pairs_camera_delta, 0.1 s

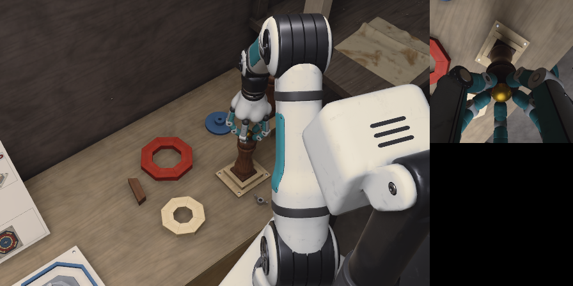R 91 -30 1462, -3 64 77, 29 74 -61, 29, tips 0 -23 146, 22 -7 147, 14 18 147, -14 17 146, -22 -7 146. Base. Camera 1311, 3 -64 -77

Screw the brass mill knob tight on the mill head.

position x=+1 y=-1 z=-1 grip=+4 thumb thumb_x=+0 thumb_y=-3 thumb_z=+1 index index_x=+2 index_y=-1 index_z=+0 middle middle_x=+1 middle_y=+2 middle_z=+0 ring ring_x=-1 ring_y=+3 ring_z=+1 little little_x=-2 little_y=-1 little_z=+1 | base forward=+0 left=+0 turn_left=+0.0
